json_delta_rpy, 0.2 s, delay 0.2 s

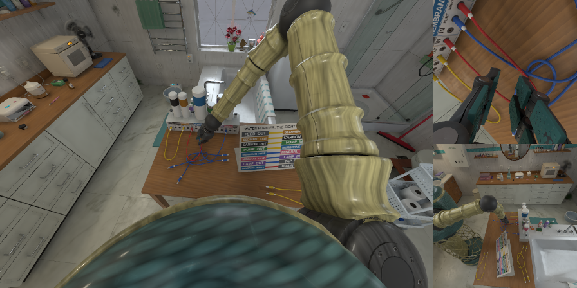R 726 -120 933, 33 26 -91, -93 -4 -35, 26. Base. Head -18 52. Camera 122 -24 1662, 59 -19 -79, -31 -95 0

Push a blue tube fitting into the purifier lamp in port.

{"arm": {"position": {"x": -32.9, "y": -17.1, "z": 0.8}, "rotation": {"roll": -2.8, "pitch": 3.7, "yaw": -4.0}}}
